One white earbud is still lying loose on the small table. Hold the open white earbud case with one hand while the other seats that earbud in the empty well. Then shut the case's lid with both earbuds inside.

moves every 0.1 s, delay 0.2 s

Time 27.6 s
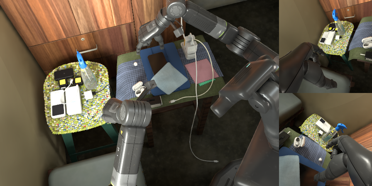C560 R492738435499600500403499477050t515502624i515589625m506544575r490540566l479539560e582725427 L470727361516598513581494441049t515498624i515411625m506456574r490460566l479461559e476721275

R483510508t500511500i500488500 L492514537514507487500t500489500i500512500
R485514508t500510500i500488500 L492517536514507487500t500490500i500505500
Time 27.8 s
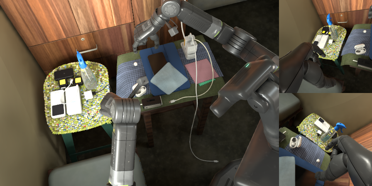C560 R489739436499600499403499477042t515507625i515584625m506544575r490540566l479539560e579725426 L470728367523595519578493438041t515493625i515416625m506456574r490460566l479461559e477724277

R486516506t500509500i500495500 L493520535514506487500t500497500
R488519505t500504500 L494524533515506487500t500493499i500510499m500500499r500500499
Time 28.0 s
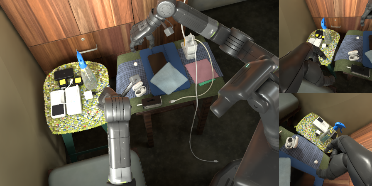C560 R486741438499600499403498477031t515515625i516576625m506544575r490540566l479539560e576724425 L469731375534591525574491434030t515485625i515424625m506456574r490460566l479461559e479727280

R489519504t500507499i500490498m500500499r500500499l500500499 L496528530515506487500t500501500i500502500m500500501r500500499
R491520504t500501500i500498500l500499500 L498533525514506487500t500497500i500503500m500500501
